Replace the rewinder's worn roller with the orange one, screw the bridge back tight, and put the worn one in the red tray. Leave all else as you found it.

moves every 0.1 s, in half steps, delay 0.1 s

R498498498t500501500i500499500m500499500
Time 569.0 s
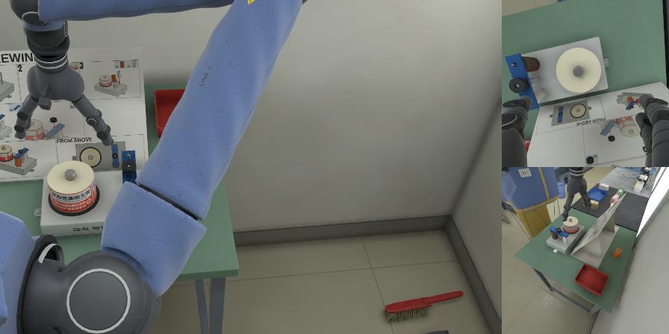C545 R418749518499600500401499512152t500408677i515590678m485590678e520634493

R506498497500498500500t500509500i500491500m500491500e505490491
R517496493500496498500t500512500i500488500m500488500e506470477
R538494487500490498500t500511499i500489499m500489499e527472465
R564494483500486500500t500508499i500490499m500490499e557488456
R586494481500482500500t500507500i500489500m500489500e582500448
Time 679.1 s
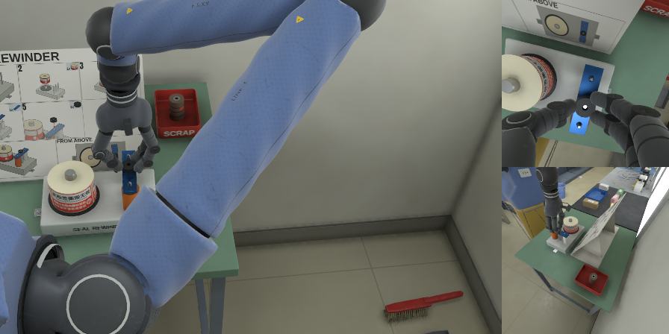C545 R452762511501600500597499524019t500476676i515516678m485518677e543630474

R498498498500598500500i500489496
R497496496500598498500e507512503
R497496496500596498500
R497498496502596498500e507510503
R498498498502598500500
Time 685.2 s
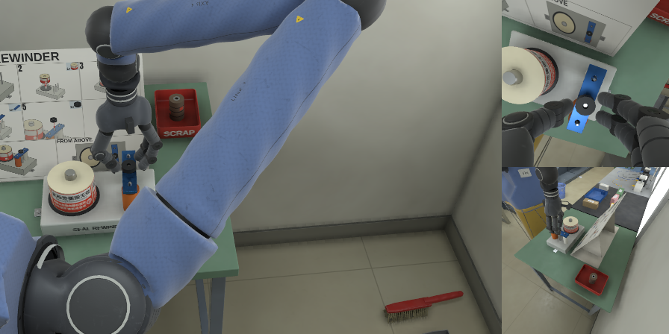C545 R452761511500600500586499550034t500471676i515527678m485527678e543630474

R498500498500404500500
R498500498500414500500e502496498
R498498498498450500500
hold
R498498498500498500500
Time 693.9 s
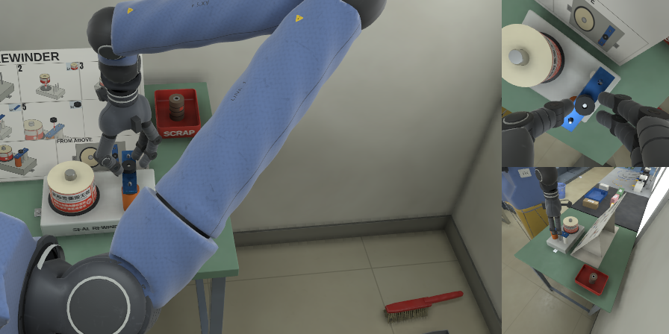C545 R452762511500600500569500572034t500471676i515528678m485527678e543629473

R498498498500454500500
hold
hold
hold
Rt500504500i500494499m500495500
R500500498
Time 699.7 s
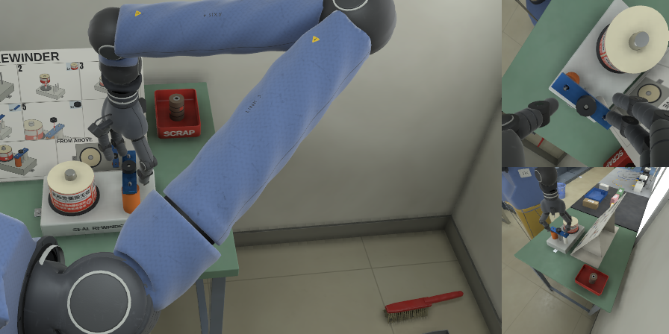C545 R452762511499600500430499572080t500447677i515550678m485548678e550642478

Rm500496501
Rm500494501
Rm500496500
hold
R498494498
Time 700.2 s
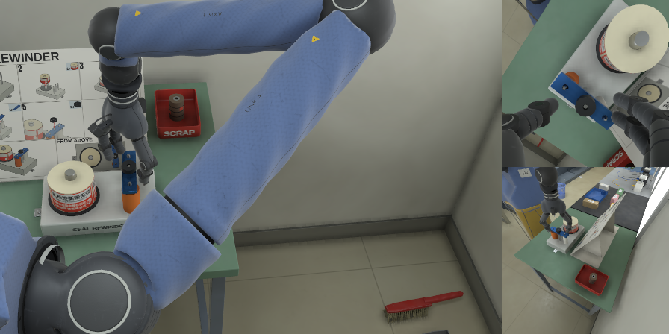C545 R452763511499600500430499572080t500448676i515551678m485551678e550643478

R498484498
R498470498
R498456498e503476481
R498442498e504468475
R498428498e501460467
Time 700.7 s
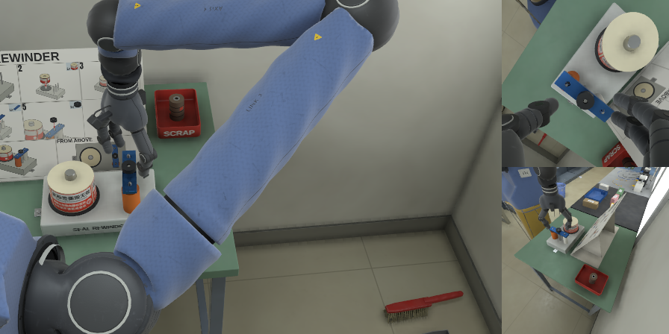C545 R452756511499600500430499571080t500448676i515551678m485551678e550639475

R498426498e492440455
R498426498e488436453
R498438498e494456465
R498458500
R498476500
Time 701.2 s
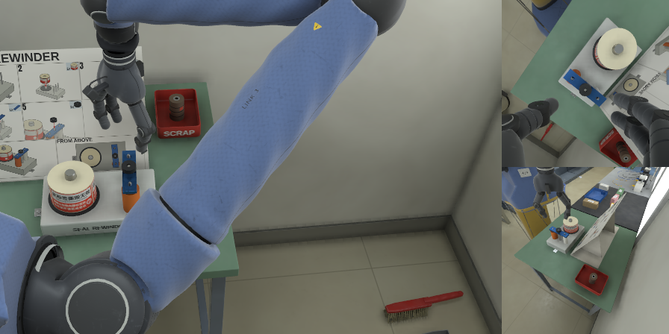C545 R452738511499600501430499571080t500448676i515551678m485551678e548625465

hold
hold
hold
hold
hold
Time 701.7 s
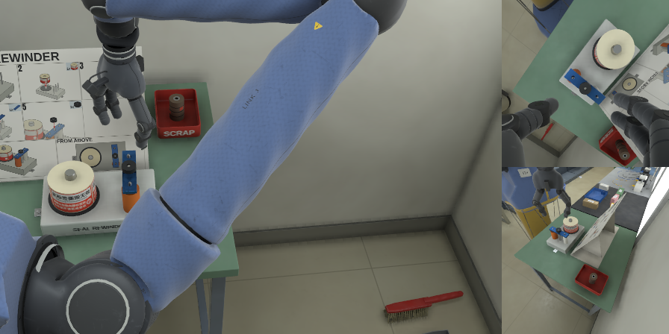C545 R452736512499600500430499571080t500448676i515551678m485551678e548624464

hold
hold
hold
hold
hold
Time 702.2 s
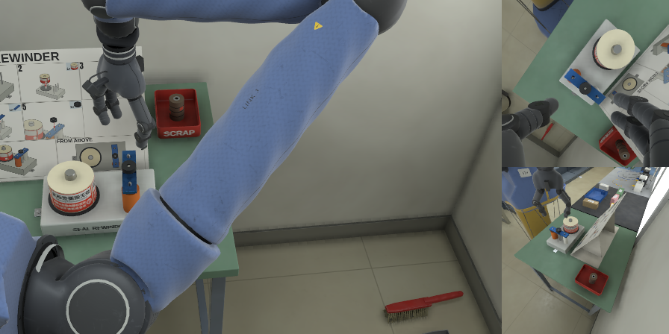C545 R452736511499600500430499571080t500448676i515551678m485551678e548624464

done
